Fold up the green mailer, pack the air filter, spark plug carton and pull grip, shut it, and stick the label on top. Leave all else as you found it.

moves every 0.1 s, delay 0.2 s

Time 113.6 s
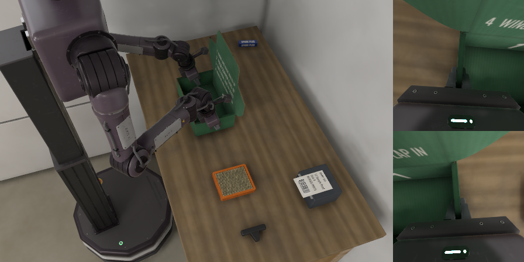C555 R523800462532594511533500406009e452731384 L504800519532594511532500405009e396731514

R519501484 L518501484
R512502490 L510502490
R508502493 L507503493
R507502493500500500515 L506503494500500500515
R504502495 L503502496
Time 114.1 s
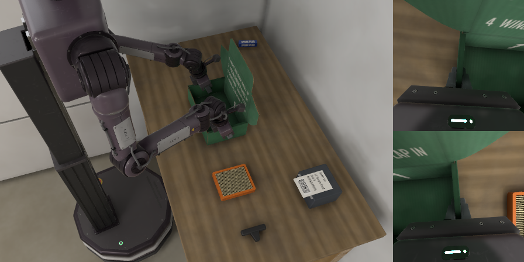C555 R534801453532594511533500405009e451731385 L515801511532594511533500405009e408731512

hold
hold
hold
hold
hold
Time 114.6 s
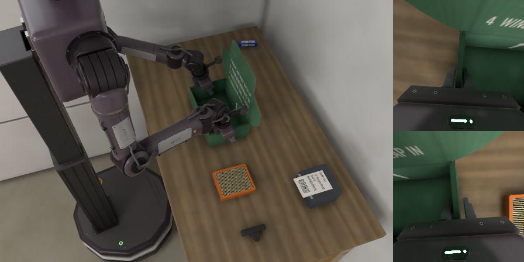C555 R536802451532594511533500405024e452731386 L516801509532594511533500405024e410730511

hold
hold
hold
hold
hold
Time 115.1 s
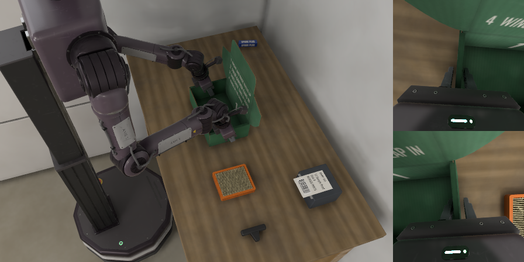C555 R536801451532594512533501405024e452731386 L516801509532594511532500405024e410730511

hold
R499499501
hold
R498499501
hold
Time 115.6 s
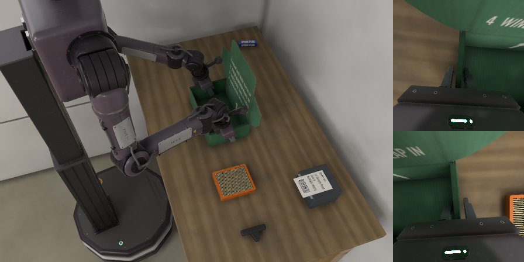C555 R536801452532594512533501405024e452731386 L516801509532594511533500405024e410730511

hold
hold
hold
hold
hold
